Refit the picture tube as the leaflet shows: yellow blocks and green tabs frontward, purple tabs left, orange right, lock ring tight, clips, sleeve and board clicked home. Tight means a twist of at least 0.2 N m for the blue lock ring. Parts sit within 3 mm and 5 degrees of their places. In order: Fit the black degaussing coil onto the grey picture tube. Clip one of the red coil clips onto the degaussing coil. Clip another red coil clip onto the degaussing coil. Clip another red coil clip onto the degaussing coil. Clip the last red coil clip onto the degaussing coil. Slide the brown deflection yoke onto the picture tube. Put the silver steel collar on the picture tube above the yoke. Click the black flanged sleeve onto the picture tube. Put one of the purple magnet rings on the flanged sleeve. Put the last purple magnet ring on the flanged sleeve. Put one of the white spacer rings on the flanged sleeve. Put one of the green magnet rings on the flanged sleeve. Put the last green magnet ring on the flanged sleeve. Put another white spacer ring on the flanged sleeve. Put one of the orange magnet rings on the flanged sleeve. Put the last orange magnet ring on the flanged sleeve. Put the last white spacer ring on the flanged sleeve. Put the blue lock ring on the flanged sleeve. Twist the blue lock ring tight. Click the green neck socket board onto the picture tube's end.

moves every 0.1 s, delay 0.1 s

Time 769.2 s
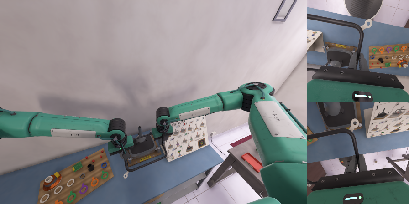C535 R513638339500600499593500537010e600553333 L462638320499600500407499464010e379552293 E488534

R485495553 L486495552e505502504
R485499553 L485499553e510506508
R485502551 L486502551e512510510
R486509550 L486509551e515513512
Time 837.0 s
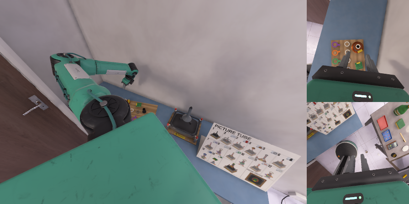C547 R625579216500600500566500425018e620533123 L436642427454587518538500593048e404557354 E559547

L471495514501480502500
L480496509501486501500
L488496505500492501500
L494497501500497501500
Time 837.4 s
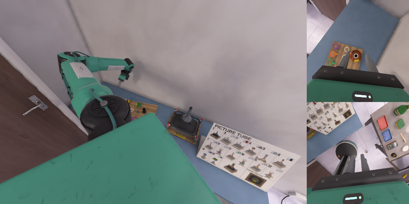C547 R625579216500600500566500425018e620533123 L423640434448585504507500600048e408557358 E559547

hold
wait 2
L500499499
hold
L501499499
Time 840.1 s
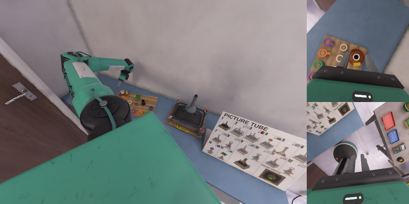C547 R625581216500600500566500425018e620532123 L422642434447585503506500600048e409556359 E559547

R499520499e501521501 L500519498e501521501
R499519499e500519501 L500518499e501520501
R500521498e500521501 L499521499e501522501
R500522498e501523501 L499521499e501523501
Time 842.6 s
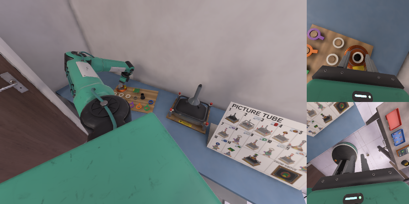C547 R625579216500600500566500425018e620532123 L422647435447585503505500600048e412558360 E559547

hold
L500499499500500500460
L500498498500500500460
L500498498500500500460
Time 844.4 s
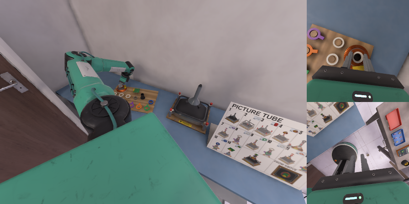C547 R625579216500600500566500425018e620533123 L422647434447585503505500600033e412558360 E559547

L500483498
L504469496500502500500
L510459494500505500500
L520455489501509500500e485500487
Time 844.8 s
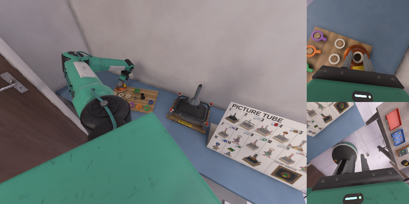C547 R625579216500600500566500425018e620532123 L423641434447585503506500600033e409557358 E559547

L530458484500514500500e487502488
L538467481500517500500
L541475480500519500500
L542480479500520501500
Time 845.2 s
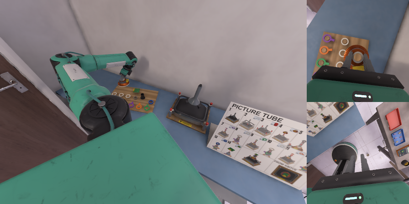C547 R625579216500600500566500425018e620532123 L435624429449585513525499597033e403557353 E559547

L543480479500520500500
L544480478500519500500
L545480478500520500500e505502505
L544481479500520500500e507503507
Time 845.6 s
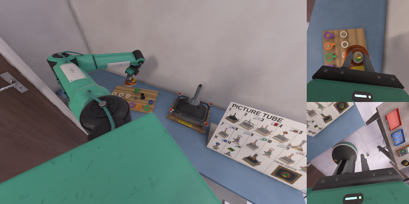C547 R625579216500600500566500425018e620532123 L453616421455585528551500586033e403556353 E559547

L544480478500520500500e508503508
L543480478500519500500
L544480478500519500500
L546480478500520500500
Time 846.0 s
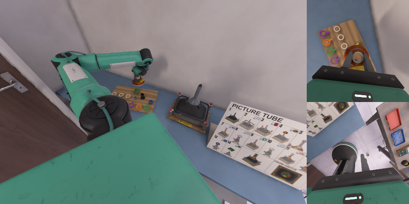C547 R625579216500600500566500425018e620532123 L472609412464585539573500568033e405557355 E559547

L545480478500520500500
L544480478500520500500
L544480478500520500500
L544480477500520500500
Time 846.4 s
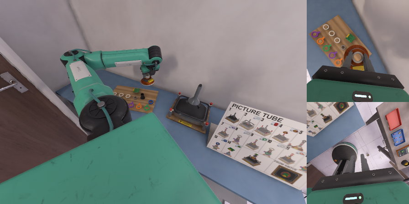C547 R625579216500600500566500425018e620532123 L493600402478585549592500540033e414556363 E559547

L544480477500520500500
L545480477500520500500
L545480477500520500500
L544480476500519499500
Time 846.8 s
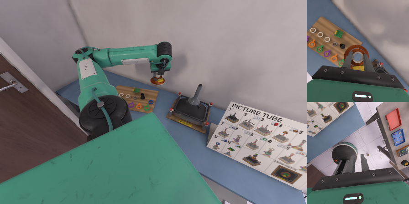C547 R625579216500600500566500425018e620532123 L510593395491585552599501516033e422556368 E559547

L544480476500519499500
L545479476500520500500e535492514
L545480476500520500500e536489513
L545479476500520500500
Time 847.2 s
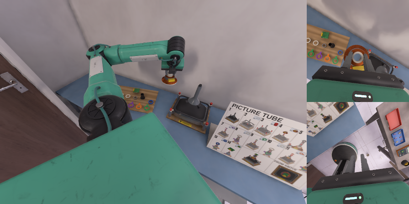C547 R625579216500600500566500425018e620532123 L529586385506585552599501488033e436555374 E559547

L545480475500520500500
L544480475500520499500
L544480475500520499500
L543480475500520499500
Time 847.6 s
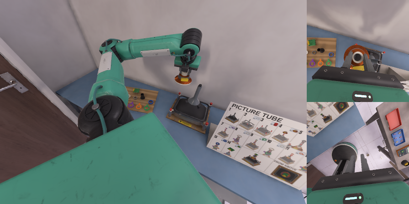C547 R625579216500600500566500425018e620532123 L548578376521585548592501460033e451551379 E559547

L541482476500519500500
L535491480500516500500
L526501485500512499500e520497501
L514509491500507499500
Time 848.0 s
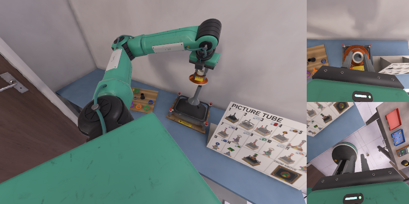C547 R624579216500600500566500425018e620532123 L565572366532585541578501437033e465548381 E559547

L505511496
L500507499500501500500
hold
L498499499
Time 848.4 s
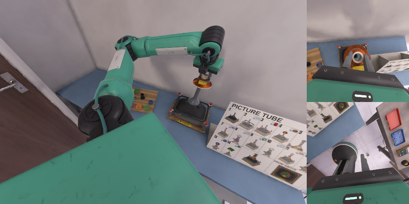C547 R624579216500600500566500425018e620532123 L570576364536585538573500432033e468549381 E559547

hold
hold
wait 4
L499500501
L499503504501500499500
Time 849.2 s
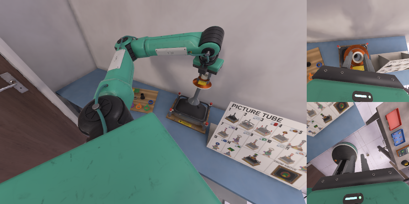C547 R624579216500600500566500425018e620532123 L569576364536585538573500432033e467549381 E559547

L499509504
L498513502
L498519500
L499522499
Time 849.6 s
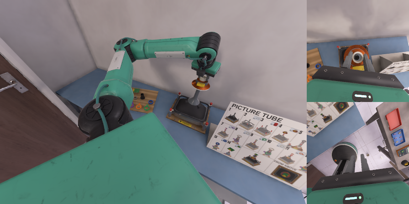C547 R624579216500600500566500425018e620532123 L569581366536585539573500432033e466551381 E559547

L499523499
L499523499
L499523499
L499523500
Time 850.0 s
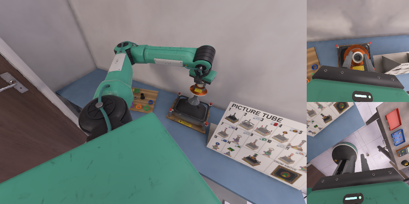C547 R624579216500600500566500425018e620532123 L569592366536585539573500432033e465554381 E559547

L499524500e500506501
L499524500e500505500
L499523500e500505500
L499523500
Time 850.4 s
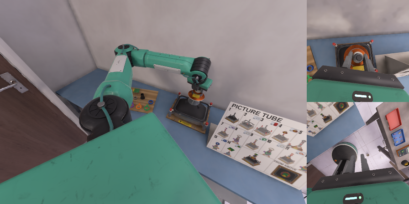C547 R624579216500600500566500425018e620532123 L569603366536585539573500432033e464557381 E559547

L499522500
L499521500
L500515500
L500508500
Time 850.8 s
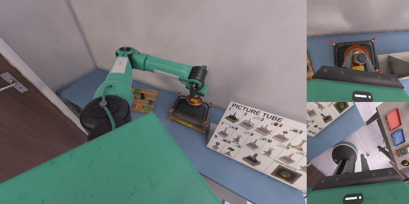C547 R624579216500600500566500425018e620532123 L569612366536585539573500432033e464560381 E559547

L499503500
hold
hold
hold
L499499500500500500514
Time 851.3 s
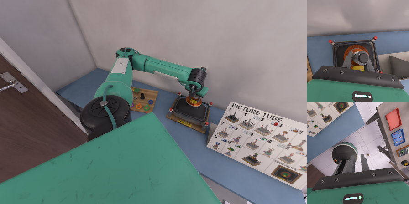C547 R624579216500600500566500425018e620532123 L569613366536585539573500432033e464561381 E559547

hold
hold
hold
L499496499
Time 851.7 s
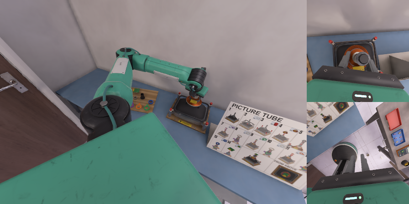C547 R624579216500600500566500425018e620532123 L569613366536585539573500432047e464561381 E559547

L499489499
L500477500
L500463500
L499451499
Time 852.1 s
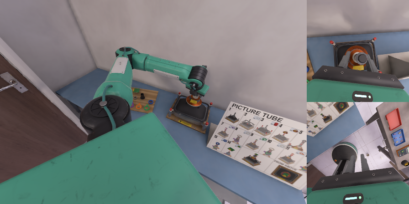C547 R624579216500600500566500425018e620532123 L569609366536585539573500432047e464560381 E559547

L498444499e503481500
L493449501e499480499
L486458504499500501500e491487499
L475475508497499503493e479494498
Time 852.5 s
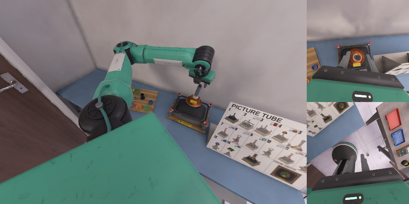C547 R624579216500600500566500425018e620533123 L568589366536585539573500432047e463553381 E559547

L464496513496499504500
L456514516495499504500
L452525517495498505500
L452529516495498505500
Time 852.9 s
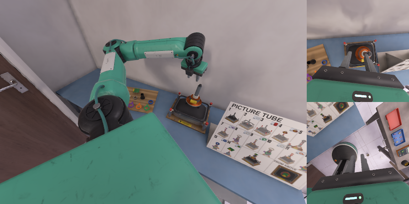C547 R624579216500600500566500425018e620532123 L555585371532588534574500432040e450553379 E559547

L453530516495498505500
L453531516495498504500
L453531516495499504500
L452531516495499505500
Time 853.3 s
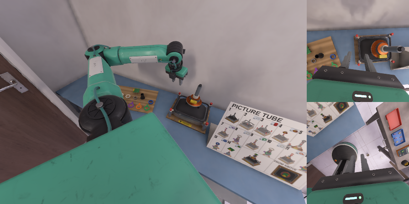C547 R625579216500600500566500425018e620532123 L533600379524593528576500435040e425556369 E559547

L453529516495498505500
L453530516494498505500
L453530516495498504500e470499479
L453530516495498504500e473500479
